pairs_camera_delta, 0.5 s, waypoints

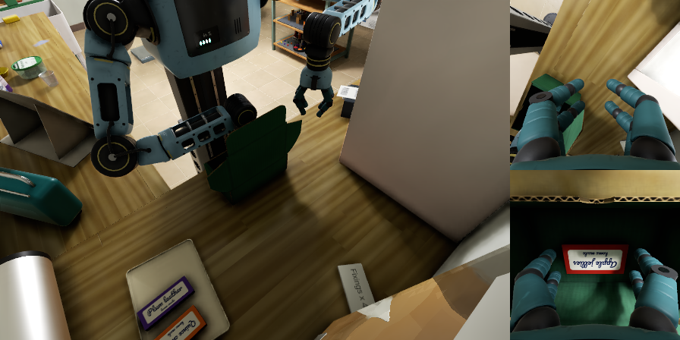R -22 -7 822, 7 65 76, 78 -51 37, 107, tips 19 -61 131, 19 61 131, -19 62 131, -19 -62 131. L 171 -185 774, 7 64 76, 96 17 -23, 30, tips 18 23 131, 19 -23 131, -19 -23 131, -19 23 131. Base. Camera 656, -6 -65 -76

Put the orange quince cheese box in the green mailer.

R: position x=-34 y=-30 z=-75 grip=-1 thumb thumb_x=+0 thumb_y=+1 thumb_z=+0 index index_x=+0 index_y=+0 index_z=+0 middle middle_x=+0 middle_y=+0 middle_z=+0 ring ring_x=+0 ring_y=+1 ring_z=+0 | L: position x=+0 y=+0 z=+0 rotation rx=+0.0 ry=+0.0 rz=+0.0 grip=+1 thumb thumb_x=+0 thumb_y=+0 thumb_z=+0 index index_x=+0 index_y=+0 index_z=+0 middle middle_x=+0 middle_y=+0 middle_z=+0 ring ring_x=+0 ring_y=+0 ring_z=+0 | base forward=+0 left=+0 turn_left=+0.0
